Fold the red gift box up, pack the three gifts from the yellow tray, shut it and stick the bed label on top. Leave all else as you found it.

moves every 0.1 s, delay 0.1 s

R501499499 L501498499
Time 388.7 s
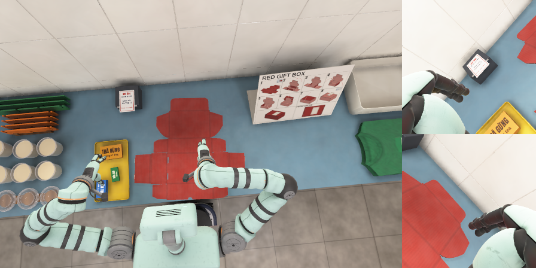C578 R500739281500600500495500600081t513490603i518589604m503590605e573713248 L405723264500600500505500400081t513510603i518411604m503410605e352719209

R501495498 L501495498
R501487496501500500500e500487494 L501487496501500500500e500491499
R500478496e500475489 L501478495e500481495
R500472495e500471488 L501472494501500500500e501474495
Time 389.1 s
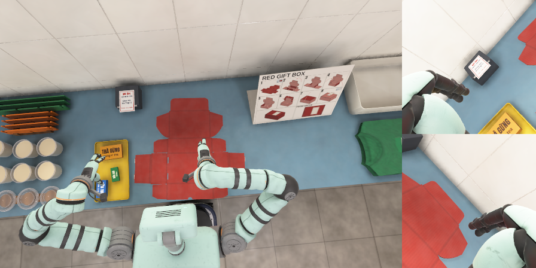C578 R500735281500600500495500600081t513490603i518589604m503590605e573711246 L405720264500600500505500400081t513510603i518411604m503410605e352718209

R501473496e499474491 L500473495e502475497
R501476500501500500500e499475492 L501476499e502476497
R501480502e499477493 L501480502e501477496
R501482501e499478493 L501481501e501477495
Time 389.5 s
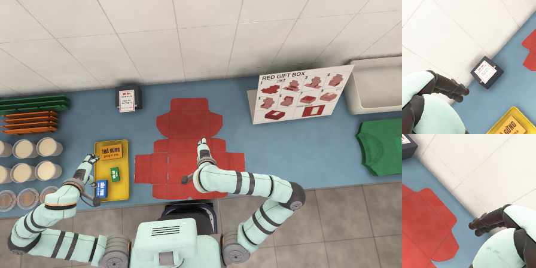C578 R500723280501600501495499600081t513490603i518589604m503590605e573698241 L405708262500600501505501400081t513510603i518411604m503410605e353706206

R500481500e499478493 L500481500e501478495
R500481499e499479494 L500481500e501479497
R501484500499500500500e499479495 L501483500e501479498
R501489502e499481496 L501488501500500500500e500480496
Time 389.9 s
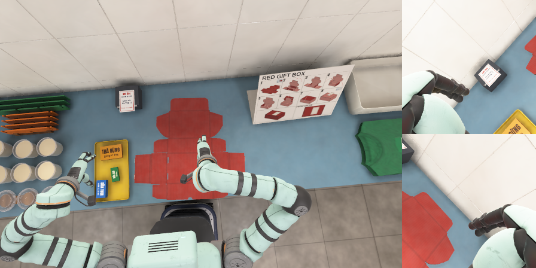C578 R500715280501600501495499600081t513490603i518589604m503590605e573687238 L405700263500600501505501400081t513510603i518411604m503410605e353696204

R501496502e499490499 L500495502499500500500
R501500501 L500499502
L501500501
hold
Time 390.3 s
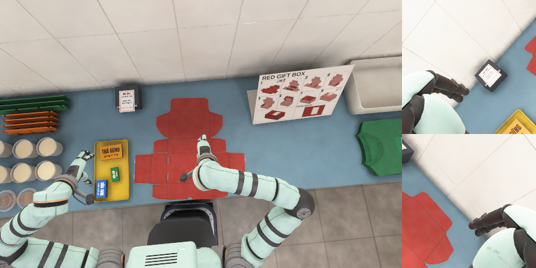C578 R500715281501600500495500600081t513490603i518589604m503590605e573682236 L405699264501600499505499400081t513510603i518411604m503410605e353691203

hold
R500497497500500500500
B493497498
B480490494
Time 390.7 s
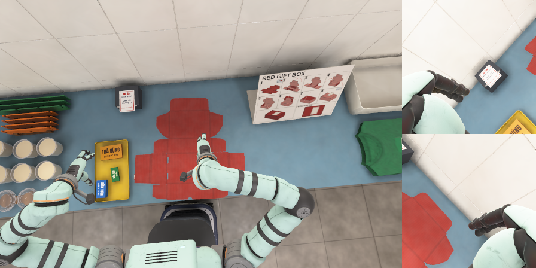C578 R500714281501600500495500600081t513490603i518589604m503590605e572682236 L405699264501600500505500400081t513510603i518411604m503410605e353691203

B469484490
B465482489
B469485490
B481491494
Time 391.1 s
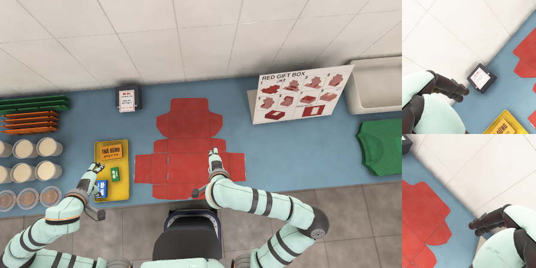C578 R512714266500600500498500600081t513490603i518589604m503590605e581682222 L417698251500600500502500400081t513510603i518411604m503410605e360691194

hold
hold
hold
hold
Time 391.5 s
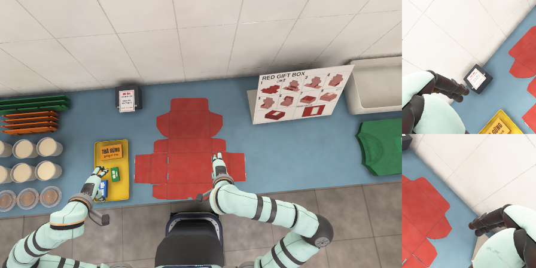C578 R513715265501600499498501600081t513490603i518589604m503590605e584682217 L417700252501600499502499400081t513510603i518411604m503410605e363691191

R505494491501500501500
hold
R501499498
hold
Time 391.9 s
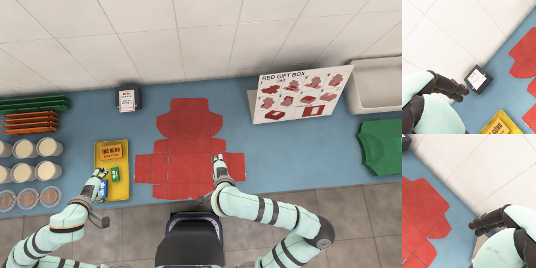C578 R514714263500600500498500600081t513490603i518589604m503590605e584682216 L418699249500600500501500400081t513510603i518411604m503410605e363691191

hold
hold
R502507494493514514500t500505501i500495501m500494500 L500503513508494495500t500495501i500505501m500506500
R504517491486528528500t500511501i500489501m500489500 L499509529515488490500t500489501i500511501m500511500
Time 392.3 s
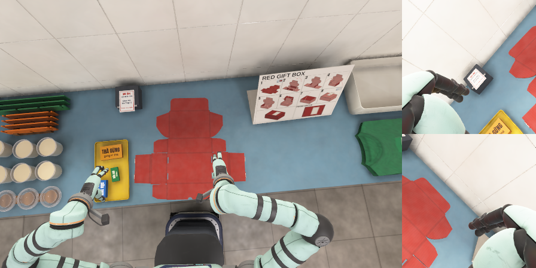C578 R513715264497600498502502600081t513490603i518589604m503589605e584682217 L418699252502600501503501400081t513510603i518411604m503411605e363691191

R505522493483533531500t500511501i500488501m500488500 L499512537518488489500t500489501i500512501m500512500
R505522495481534530500t500512500i500489500m500488500 L499512539519490489500t500488500i500511500m500512500
R505520495480536528500t500511500i500489500m500488500 L500512537521494489500t500489500i500511500m500512500
R506518495479537526500t500512500i500489500m500488500 L501511534524498491500t500488500i500511500m500512500
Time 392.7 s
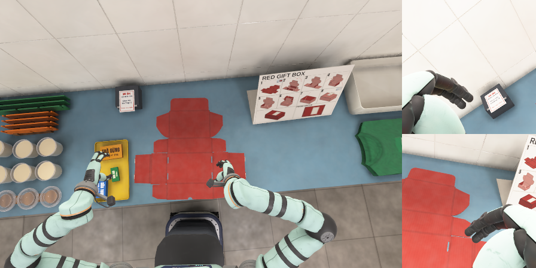C578 R513724261448584487542538583059t513503605i518574606m503575605e592693217 L417705270516594529522525406059t513497605i518426606m503425605e361696191

R506517494477538524500t500512500i500489500m500488500 L505512527526504492500t500488500i500511500m500512500
R507516494476538522500t500511500i500488500m500488500 L511514521527510493500t500489500i500512500m500512500
R508516493475538520500t500510500i500494500m500495500 L517517511524517496500t500490500i500506500m500505500
R509516493474539519500t500503500i500494500m500495500 L522521501519522499500t500497500i500506500m500505500
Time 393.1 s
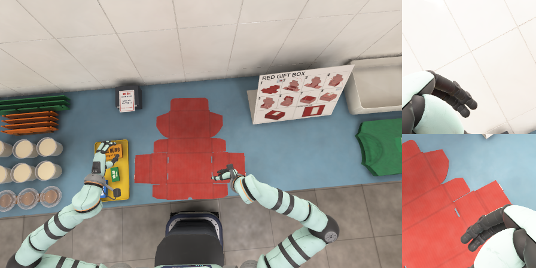C578 R515732259418557503555577531031t513517605i518560606m503560605e599703215 L421711282530575559518556419031t513483605i518440606m503440605e358702188

R509515493473539517500t500503500 L525524491514523501500t500497500
R509514492471538515500t500503499i500495499e511510490 L525526483509523503500t500497499i500505499
R509514491470537514500t501512497i500492498m500495499e510507489 L524529477505523504500t501488497i500509498m500505499
R509513490470537513500t500501500i500501500m500499500 L521531474503522505500t500499500i500499500m500501500
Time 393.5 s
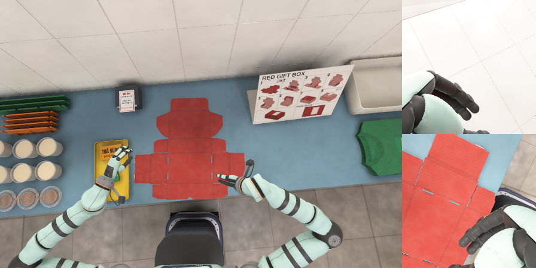C578 R519738257416543533532588466022t513522604i518555605m503557605e605709209 L432722278548566558490570429022t513478604i518445605m503443605e356707185

R508512490469537512500 L519531471501521506500
R508512489468536511500i500504501 L517530470499520507500i500495501
R508511488467536510500m500501500 L515528469498520507500m500499500
R508510488467535509500 L514525469498521508500
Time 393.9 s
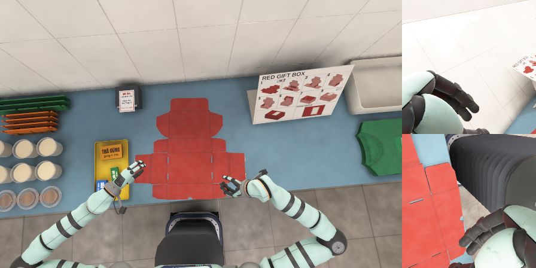C578 R523745253433551555484562423021t513522604i518556605m503556605e610712203 L441735265557570542463569438021t513478604i518443605m503444605e354710183

R507509488466534509500 L514518472501524509500
R506508489465534508500 L514511475503528510500e501506511
R505507491464534506500 L510509478503529514500e503503515
R504506493464534503500 L506511479502528517500e504503518
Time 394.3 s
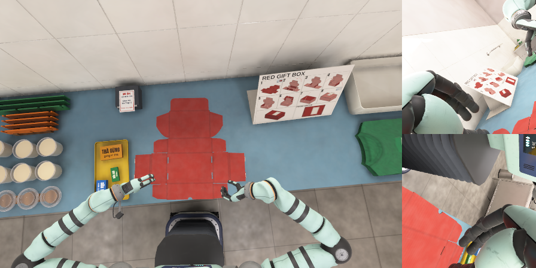C578 R526750249456573552436514425022t513522605i518556605m503557605e612713197 L447743253559578522433562460022t513478605i518443605m503443605e354712184

R503506495463534499500 L500513482500525520500e505502519
R502504496463534497500 L493515485499522523500e507499520
R501503497463535496500 L486517489498519526500e508496520
R500502497466533496500 L483516493498515526500
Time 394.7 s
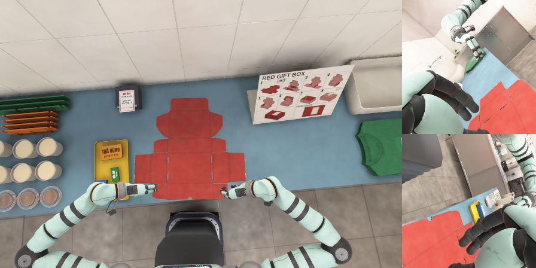C578 R528754246477595520406484470022t513522605i518556605m503557605e612712197 L445751246536593505408537489022t513478605i518443605m503443605e356712191

R500501498479520498500 L488508496498508517500
hold
R500498498499501500500 L499499498
R499498498
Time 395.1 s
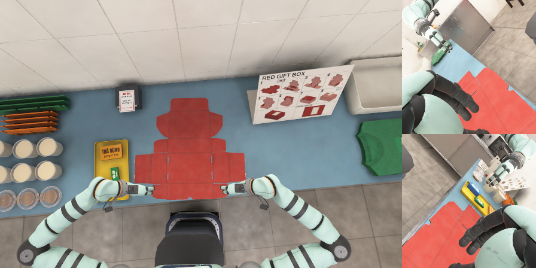C578 R529755245483598500402483499022t513522605i518556605m503557605e612712198 L441754244518598500402518498022t513478605i518443605m503443605e358711196

hold
hold
hold
R501498498 L500498498
R501497498
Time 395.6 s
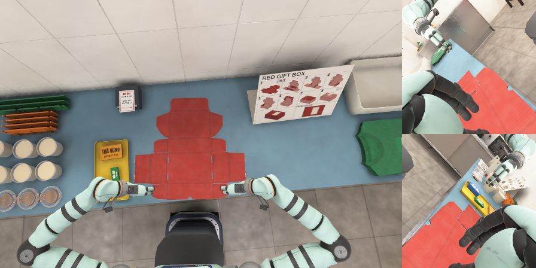C578 R528754245483598499402483499022t513522605i518556605m503557605e612712198 L441754244517598500402517498022t513478605i518443605m503443605e358711196

L501498498
hold
L500498499500501500500
hold
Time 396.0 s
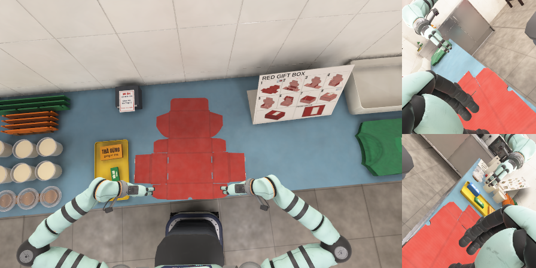C578 R529754245483598500402483499022t513522605i518556605m503557605e612712198 L441754244517598500402517498022t513478605i518443605m503443605e358711196

R500510498 L500510498501500501500
R501530498501500498500 L499530498500500502500
R502543498501500497500 L499543497500500503500
R502546498500500497500 L499546497500500503500
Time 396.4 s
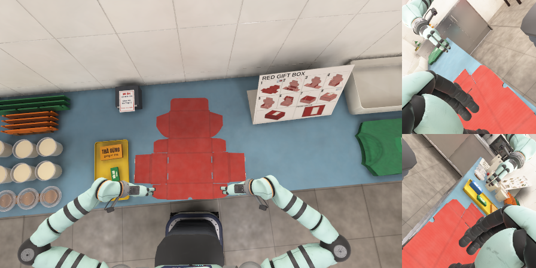C578 R529761244484599500401484499022t513522605i518556605m503557605e612714198 L441761244516599500401516499022t513478605i518443605m503443605e358713196

R502546498500500497500e497515510 L499545497500500503500
R502545498500500497500e496515511 L499545498501500503500
R501540498501500497500 L499541497
R501534498 L499534497500499501500
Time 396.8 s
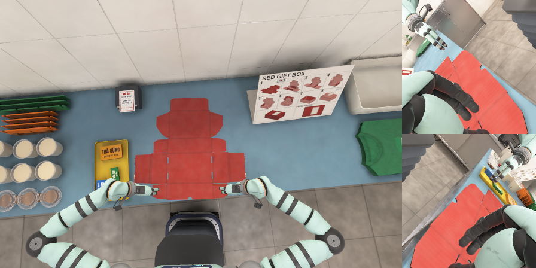C578 R530782244488599499401488499022t513522605i518556605m503557605e611720202 L440782243512599500401512499022t513478605i518443605m503443605e359720200

R500524499 L500524499
R499514499 L501514499501500501500
R496506498 L503506499
R493501499 L507501499
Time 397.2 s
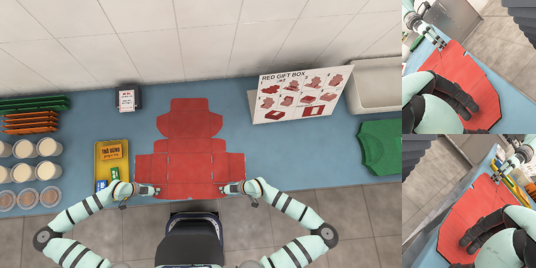C578 R530794244489599500401489499022t513522605i518556605m503557605e610726204 L440794243511599500401511499022t513478605i518443605m503443605e359726202

R492500499 L509500499
R492500500t500501500 L508500500t500499500
R494500500 L506500500
R497500499t500505500 L504500500t500495499
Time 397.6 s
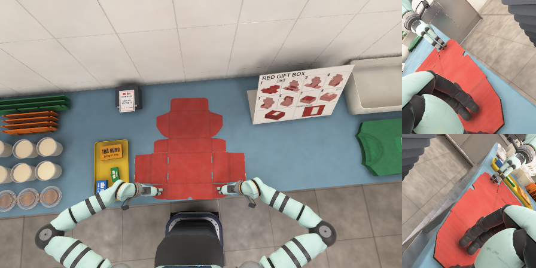C578 R527794244490599500401490499025t513518605i518556605m503557605e609727207 L443794243510600501400510499026t513482605i518443605m503443605e361727204

Rt500506499 Lt500493499
Rt501507499 Lt500493499
R499498499500500502500t501507499 L501498499500500498500t500492499
R499493499500500504500 L502493499500500496500t500491499
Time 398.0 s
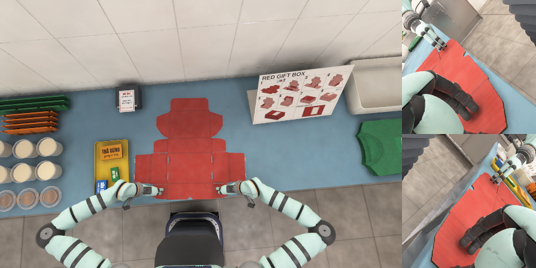C578 R526794244490599501401490499025t512519605i518556605m503557605e609727207 L444794243510600501400510499026t513482605i518443605m503443605e361727205

R498488499500500505500t501508499 L502488499500500495500
R497485499500500505500t501510498 L503485498500500495500t500489498
R497488498500499504500 L503488498500500496500
R498493498t501512497 L502493499t501487498
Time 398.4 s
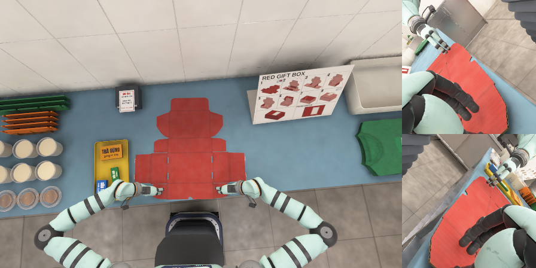C578 R526790244484599500401484499027t513517605i518556605m503557605e610726205 L444790243515599501401515498027t512483605i518443605m503443605e360726203

Rt501514497 Lt502486497
Rt501514497 Lt502485497
Rt501515497
R497495499500500501500t501516497 L503495499500501499500t502484496
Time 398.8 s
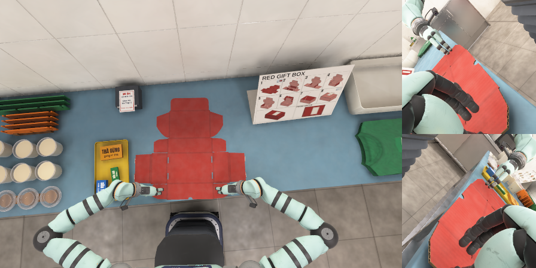C578 R526789244483599500401483498027t513517605i518556605m503557605e610726205 L444789243517599500401517498027t512482605i518443605m503443605e360726202

R494488499500500502500t501517496 L506488499500501498500t502483496
R491483499500500504500t501518496 L509483499500500496500
R489482499500500506500t501519496 L511482499500500494500t502482495
R488483499500499508500t501520495 L512484499500500492500t502481495
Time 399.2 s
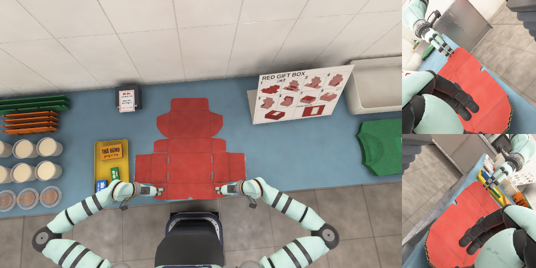C578 R523784244480598500402480499027t512517605i518556605m503557605e610725204 L446784243520598501402520498026t512482605i518443605m503443605e359725202

R486485499499499511500t502520495 L514485499500500489500t502481495
R484488499499500512500t502519495 L517488500500501488500t503482495
R482492499500500511500 L518492500500501488500
R487489499500499509500t502507498 L513489499500500491500t503494499
